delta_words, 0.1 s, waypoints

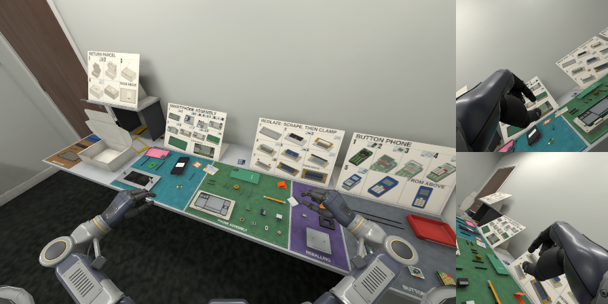R 281 489 313, -51 57 64, -35 -82 45, 9, tips 15 30 125, 16 63 125, 6 44 74, -10 40 66, -21 39 60. L -281 490 314, 50 58 65, -35 82 -45, 5, tips 15 -32 124, 15 -61 125, 6 -44 74, -10 -40 66, -22 -39 60. Base. Head 0 40. Camera 664, 0 64 76, 100 0 0

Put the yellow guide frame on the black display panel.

R right 0 cw 1 open 1t501501499i500500500m500500500r500500500l501500499 L right 0 tipaway 0t500500500i500500500m500500500r500500500l500500501 B512610392 E496499
